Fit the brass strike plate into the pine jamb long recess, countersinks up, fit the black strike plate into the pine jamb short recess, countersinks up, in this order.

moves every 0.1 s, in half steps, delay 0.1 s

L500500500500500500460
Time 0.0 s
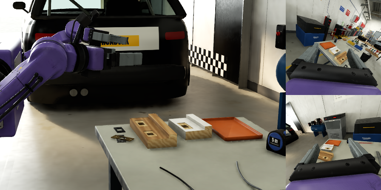C513 R493548541575507566566499425094e392595474 L478555699582507443445483418094e362595725

L501502496501500502460
L502508487503500501460
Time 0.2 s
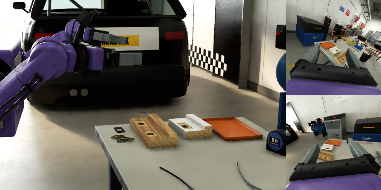C513 R493548541575507566566499425094e392595474 L478555699582507443445483418055e362595725

L507516470506500504487
L515526455507500508500
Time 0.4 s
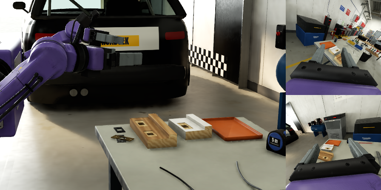C513 R493548541575507566566499425094e392595474 L479557697582508444445483418042e362594725

L526536437510500511500
L537546427513500515500
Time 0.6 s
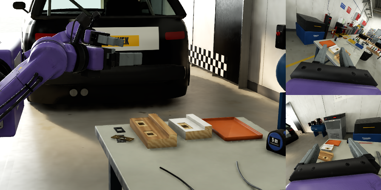C513 R493548541575507566566499425094e392595474 L481559692582513444446484418042e362592726

L544552416515500514500
L549554412516498516500
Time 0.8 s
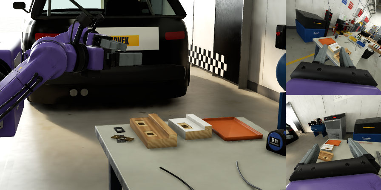C513 R493548541575507566566499425094e392595474 L484562687581517444446485417042e363590727

L549556406516498516500
L547554400516498516500
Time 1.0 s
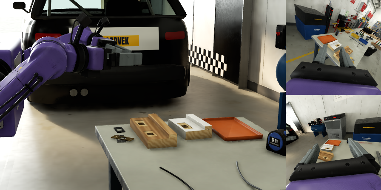C513 R493548541575507566566499425094e392595474 L489568677580525446447486416042e369579731

L542554391516500516500
L536554385518500515500
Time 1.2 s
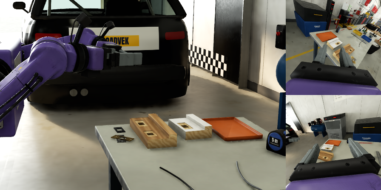C513 R493548541575507566566499425094e392595474 L493573668579532447448488416042e376570733

L526554380518498515500
L517554377518498515500
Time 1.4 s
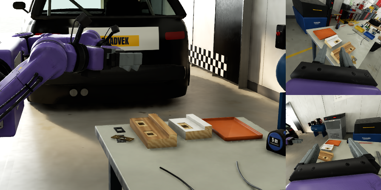C513 R493548541575507566566499425094e392595474 L495577660577537448448489415042e380564734

L506552376516498516500e617404466
L498552377516498516500
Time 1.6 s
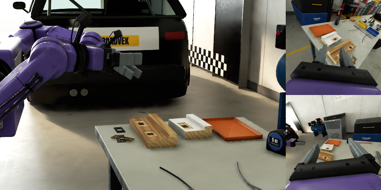C513 R493548541575507566566499425094e392595474 L497582649575543450449491415042e390553732

L486552378516498516500
L476552382516500516500
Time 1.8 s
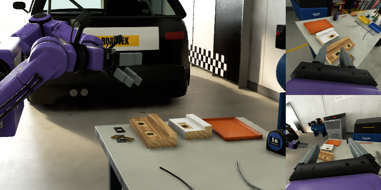C513 R493548541575507566566499425094e392595474 L496587638573549453450493414042e400545729

L468552388515500514500
L466552395515500514500
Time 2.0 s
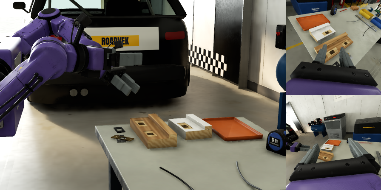C513 R493548541575507566566499425094e392595474 L493593625570557456450495414042e415538720

L469556405516500516500
L476562413516500516500
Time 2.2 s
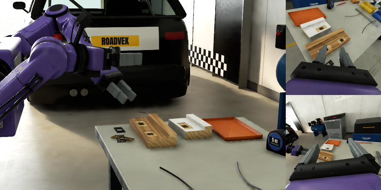C513 R493548541575507566566499425094e392595474 L490597617567562459450497413042e424535712

L483564423513500515500
L492564437513500513500
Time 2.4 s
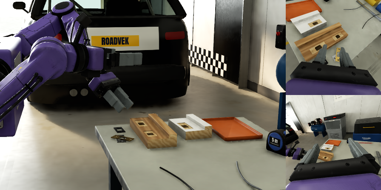C513 R493548540575507566566499425094e392595474 L488603609564567462450498413042e431533704

L498552454509500510500
L500540473506500506500
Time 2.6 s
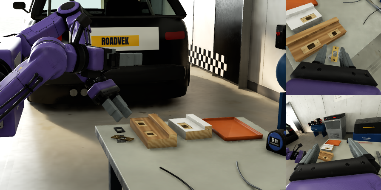C513 R493548540575507566566499425094e392595474 L488608605562570465450500413042e437534698

L498524486504500505500
hold
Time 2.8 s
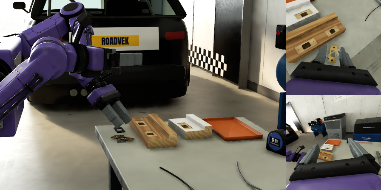C513 R493548540575507566566499425094e392595474 L488611603561572466451500413042e439534695

hold
hold
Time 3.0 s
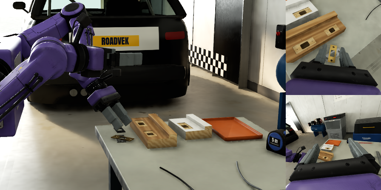C513 R493548541575507566566499425094e392595474 L488612603560572466450500413042e439534695

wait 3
L502508499
L501516497
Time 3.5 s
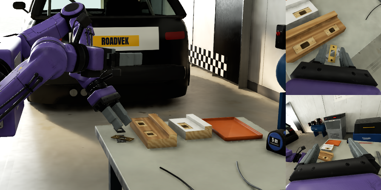C513 R493548541575507566566499425094e392595474 L488612603560572466450500413042e439534695

L501528496
L501534496499502498500
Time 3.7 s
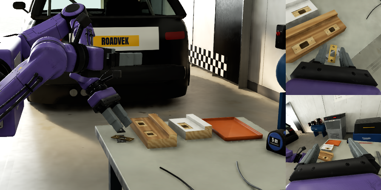C513 R493548541575507566566499425094e392595474 L488614602560572466450500413042e440536694

L501534496
L499528498
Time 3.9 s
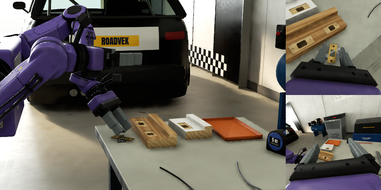C513 R493548540575507566566499425094e392595474 L488617602560572465450500414042e441538694

L500516500
L500510500
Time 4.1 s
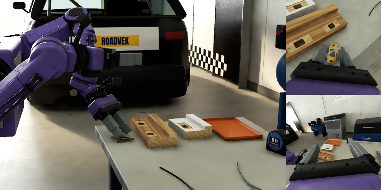C513 R493548541575507566566499425094e392595474 L488619602560572465450500414042e442538693

hold
hold
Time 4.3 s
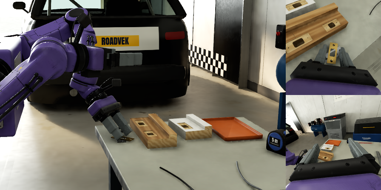C513 R493548541575507566566499425094e392595474 L488619602560572465450500414042e442539693

hold
L500502500500500500460
L500502500500500500460
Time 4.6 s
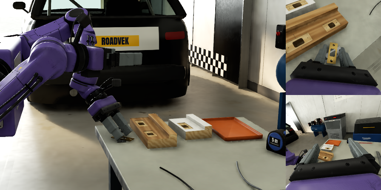C513 R493548541575507566566499425094e392595474 L488619602560572465450500414041e442539693

L501502502500500500472
hold
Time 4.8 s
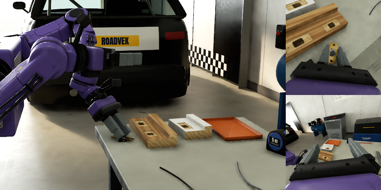C513 R493548541575507566566499425094e392595474 L488619602560571465450500414027e442539693

hold
hold
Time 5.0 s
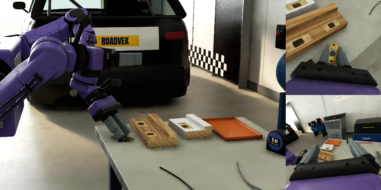C513 R493548540575507566566499425094e392595474 L488619602560571465450500414027e442539694

L500494500
L500484500501502502500
L501468502501506502500
